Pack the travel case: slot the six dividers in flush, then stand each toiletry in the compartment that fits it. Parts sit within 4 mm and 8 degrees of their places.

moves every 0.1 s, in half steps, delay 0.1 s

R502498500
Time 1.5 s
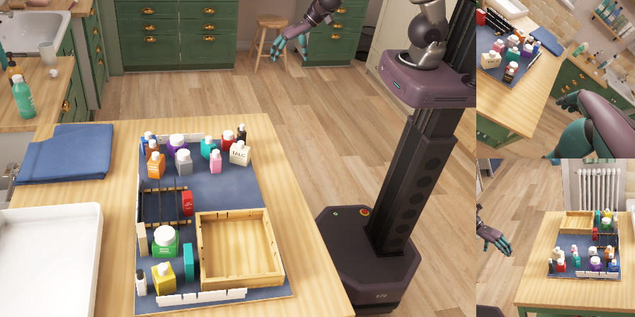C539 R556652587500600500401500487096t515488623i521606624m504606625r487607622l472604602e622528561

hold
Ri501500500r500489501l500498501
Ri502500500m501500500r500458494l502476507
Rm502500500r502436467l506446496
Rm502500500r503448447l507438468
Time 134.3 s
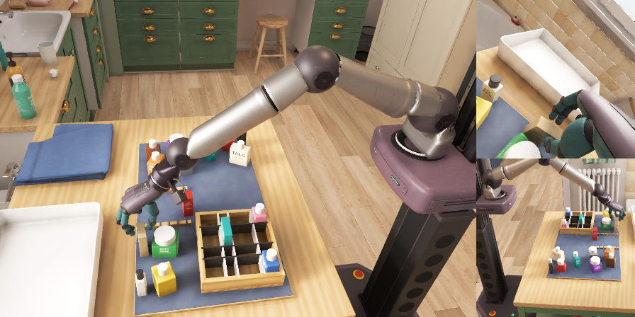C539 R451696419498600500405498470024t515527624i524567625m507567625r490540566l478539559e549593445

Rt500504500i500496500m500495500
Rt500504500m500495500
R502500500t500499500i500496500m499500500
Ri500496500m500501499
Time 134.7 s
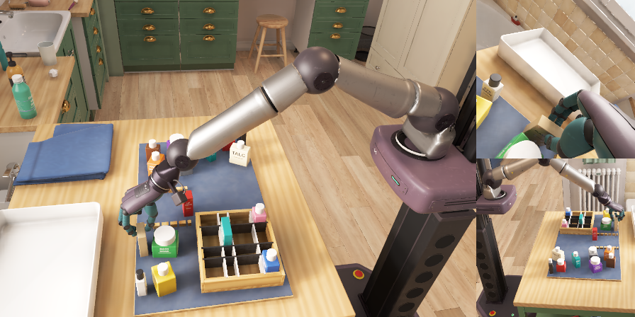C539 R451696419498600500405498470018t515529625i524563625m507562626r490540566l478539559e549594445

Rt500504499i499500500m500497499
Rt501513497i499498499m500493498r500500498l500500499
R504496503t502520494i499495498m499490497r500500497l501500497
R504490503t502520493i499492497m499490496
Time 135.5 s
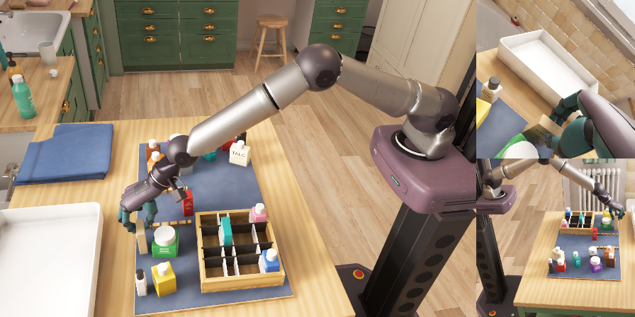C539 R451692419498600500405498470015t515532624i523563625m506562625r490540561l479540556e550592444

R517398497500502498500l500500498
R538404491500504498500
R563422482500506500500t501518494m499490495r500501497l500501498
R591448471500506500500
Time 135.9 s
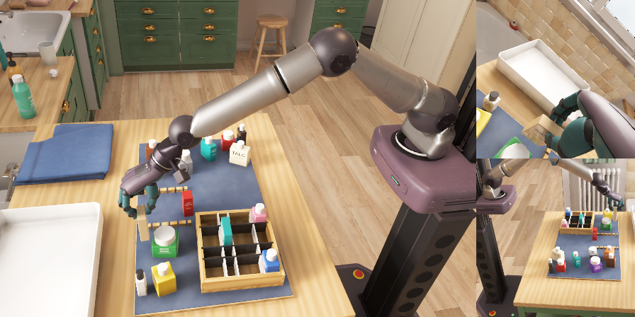C539 R456676417498600500404498471015t515531624i523562625m507561626r490540559l479540553e557579441

R613470465500508500500
R628486460500510498500r500501499l500501499
R637494458500510498500
R639496458500510500500
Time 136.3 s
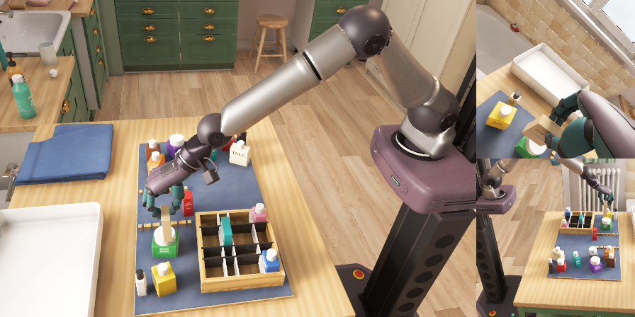C539 R472673412498600500403498475015t515531624i523562625m506561625r490541557l478541552e566569437

R639500458500510500500r499501499l500501499
R636508460500510500500
R632520461500510498500
R617536466500510498500
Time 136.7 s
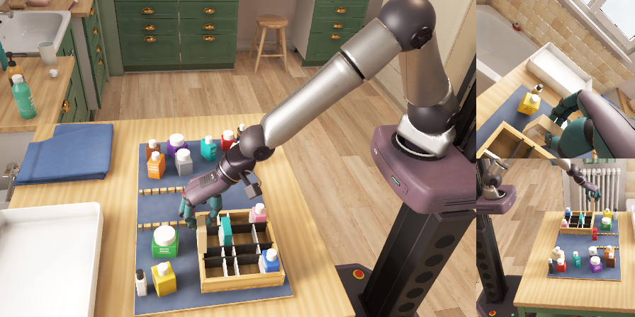C539 R496674404498600500402498481015t515531624i523562625m506561625r490542556l478542551e584559425

R595548472500508500500
R565546482
R540538492t500518494r500501500
R521522498
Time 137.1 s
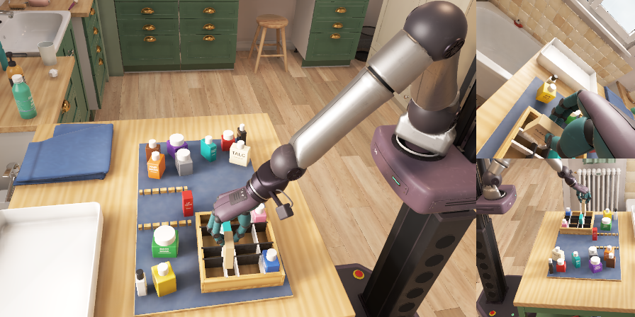C539 R507680400498600500401498484015t515531624i523562625m506561625r490542556l478542551e589560418

R510512500
hold
hold
hold
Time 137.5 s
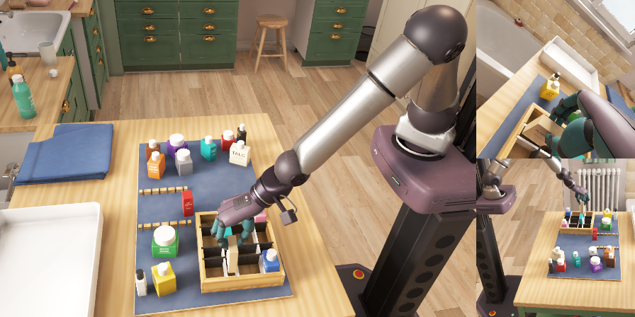C539 R509683400498600500401498485015t515531624i523562625m506561625r490543556l478542551e589561416

R502498502
hold
R502502502500496500500
R502506502502492502500
R502510502502492502500
R502512502
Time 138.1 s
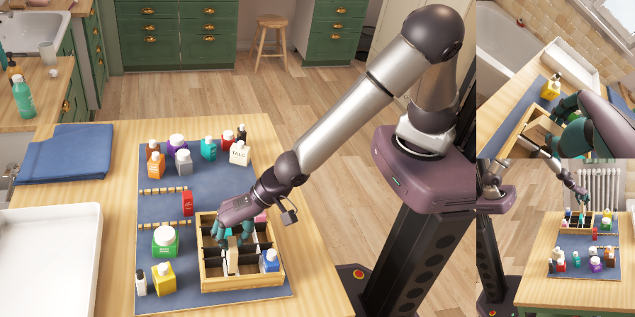C539 R509684400497600500402497482015t515531624i523562625m506561625r490543556l478542551e588561417

R502512502
R502514502
R502514502t500517495m499489495
R502514502
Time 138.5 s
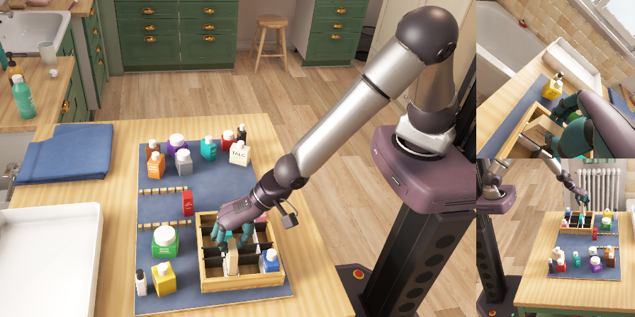C539 R509686400497600501402497481015t515531624i523562625m506561625r490543556l478542551e586562417

R502514502
R502514502
R502514502
R502514502
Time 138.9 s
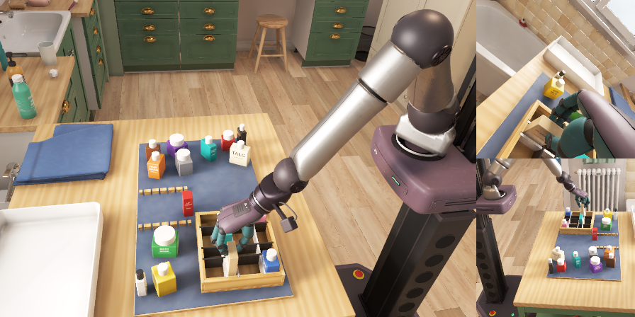C539 R509688400497600501402497481015t515531624i523562625m506561625r490543556l478542551e585563417

R502514502
R502514502
R502514502
R502514502
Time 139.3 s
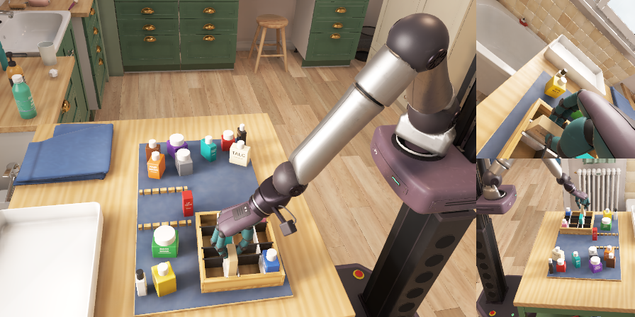C539 R509691400497600501402497481015t515531624i523562625m506561625r490543556l478542551e583565416

R502514502t500518494i500494498
R502514502
R502512500
R502508502
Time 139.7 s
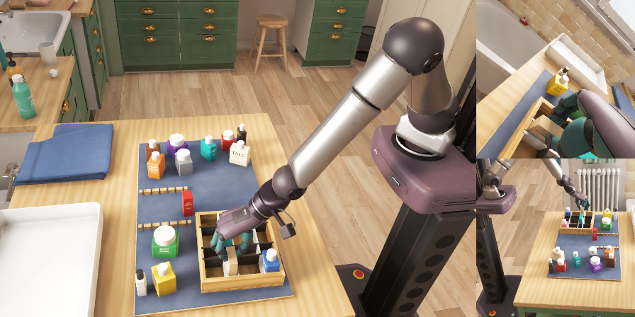C539 R509693400497600501402497481015t514531624i524562625m506561625r490543556l478542551e582566416

R502504502
Rt500512497i499496499m500493497
Rt500503500i500499500m500498500
R502498502t500498500i500502500m500501500
Rt500497500i500504500m500504500
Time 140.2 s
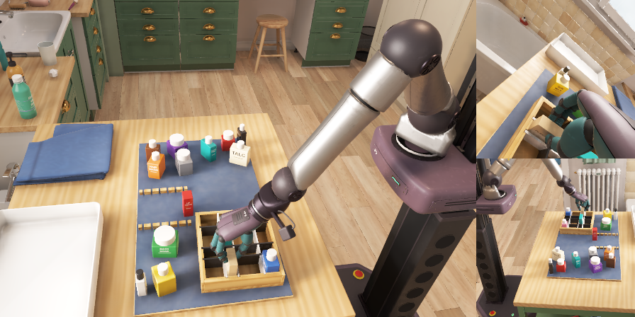C539 R509694399497600501402497481017t514530625i524562625m506562626r490543556l478542551e581567416

Rt500497500i500504500
Rt500498500
Ri500500501m500503500r500499502l500499502
Ri500500501m500502500r500497504l500499503
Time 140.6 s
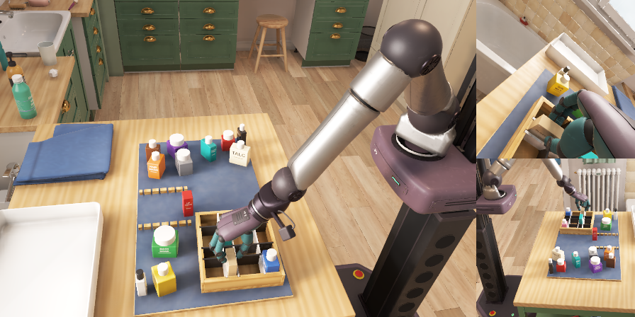C539 R509694399497600501402497481024t514527625i524567625m506565625r490543556l478542551e581567416

Rr500498506l500498504
R502496502i500501500r500499504l501498505
R502486502t501500500r500500502l501499503
R502472502r500500502l500500503
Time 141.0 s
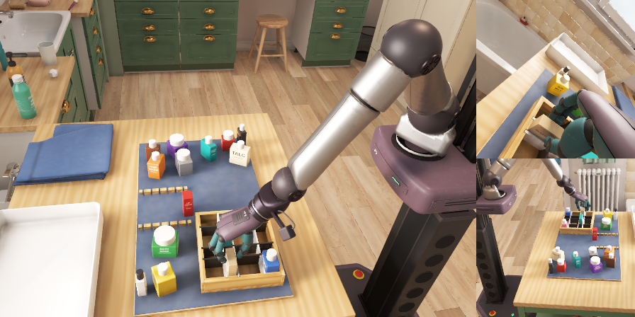C539 R509694399497600501402497481025t514527625i524566626m506567625r490540561l478540555e581567416

R498452502r500500502l500500502
R490442498500498500500r500500502
R469446494r500500502l501500501
R442458486500496500500r500500502l501500501
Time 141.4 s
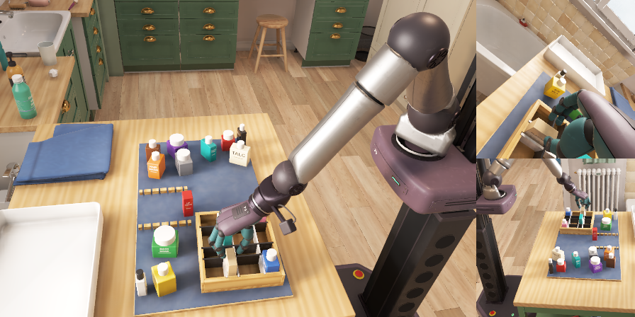C539 R508687399497600501402497480025t515527625i524567626m506567625r490540564l478540558e585563417

R411476478500494498500r500500502
R387488473498492498500
R370494468498492498500
R362496466498492498500
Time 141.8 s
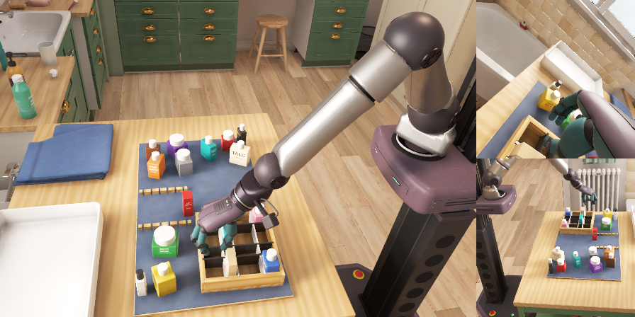C539 R494684395498600501403498477025t515527625i524567626m506567625r490540566l479540559e577568419

R358496466498490498500
R362500466498490500500
R371510470498492500500
R389520474498494500500
